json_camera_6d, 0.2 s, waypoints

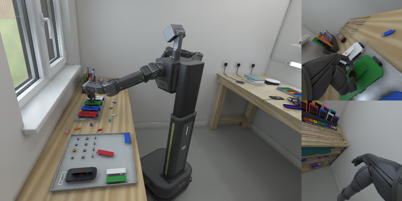R 90 -355 1858, -8 90 42, -66 -36 66, 81, tips 13 -11 103, 20 90 104, 5 89 105, -8 34 55, -18 33 50. L -500 7 1526, -9 90 42, 14 43 -89, 6, tips 10 -25 91, 20 -51 92, 6 -38 60, -8 -34 55, -18 -33 49. Base. Camera 1525, 8 -91 -42
{"right": {"position": [0.090, -0.355, 1.858], "rotation": [-0.748, 0.226, -0.624, -0.660, -0.361, 0.659], "gripper": 0.081, "thumb": [0.013, -0.011, 0.103], "index": [0.020, 0.090, 0.104], "middle": [0.005, 0.089, 0.105], "ring": [-0.008, 0.034, 0.055], "little": [-0.018, 0.033, 0.050]}, "left": {"position": [-0.500, 0.007, 1.526], "rotation": [0.986, 0.020, 0.164, 0.140, 0.426, -0.894], "gripper": 0.006, "thumb": [0.010, -0.025, 0.091], "index": [0.020, -0.051, 0.092], "middle": [0.006, -0.038, 0.060], "ring": [-0.008, -0.034, 0.055], "little": [-0.018, -0.033, 0.049]}, "base": [0.000, 0.000, 0.000]}

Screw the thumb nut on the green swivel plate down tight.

{"right": {"position": [0.090, -0.355, 1.858], "rotation": [-0.748, 0.225, -0.625, -0.660, -0.360, 0.660], "gripper": 0.080, "thumb": [0.013, -0.011, 0.103], "index": [0.020, 0.090, 0.104], "middle": [0.005, 0.089, 0.105], "ring": [-0.008, 0.034, 0.055], "little": [-0.018, 0.033, 0.050]}, "left": {"position": [-0.501, 0.008, 1.526], "rotation": [0.986, 0.020, 0.163, 0.139, 0.426, -0.894], "gripper": 0.000, "thumb": [0.009, -0.033, 0.089], "index": [0.021, -0.045, 0.090], "middle": [0.006, -0.038, 0.060], "ring": [-0.008, -0.034, 0.055], "little": [-0.018, -0.033, 0.049]}, "base": [0.000, 0.000, 0.000]}
